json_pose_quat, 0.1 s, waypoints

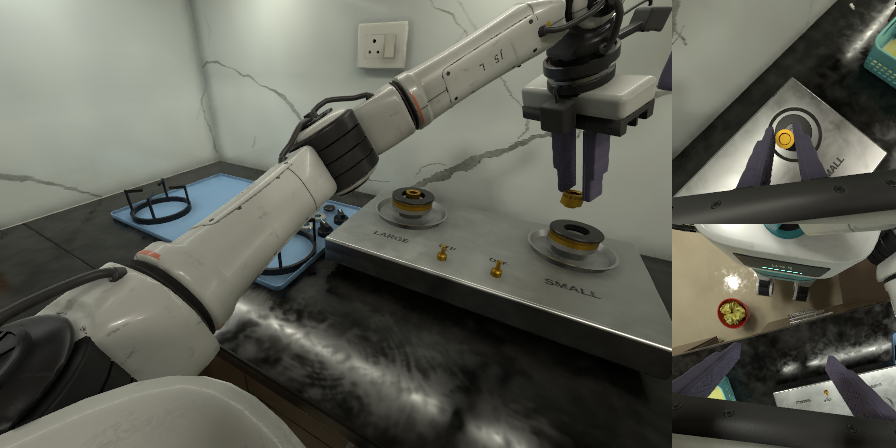R 304 27 353, 0 0 -100, 0 100 0, 128. L 676 201 182, 46 -14 -88, -29 -96 0, 27. Base. Head 54 29. Camera 124 73 352, 52 71 -48, 81 -59 0
{"right": {"position": [0.304, 0.027, 0.353], "rotation": [0.001, 0.001, 1.000, 0.001], "gripper": 0.128}, "left": {"position": [0.676, 0.201, 0.182], "rotation": [0.035, 0.959, -0.143, 0.244], "gripper": 0.027}, "base": [0.000, 0.000, 0.000], "head": [0.938, 0.501]}

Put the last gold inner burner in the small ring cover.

{"right": {"rotation": [0.001, 0.001, 1.000, 0.002]}, "left": {"position": [0.686, 0.183, 0.157], "rotation": [0.043, 0.954, -0.167, 0.247], "gripper": 0.000}, "head": [0.936, 0.501]}
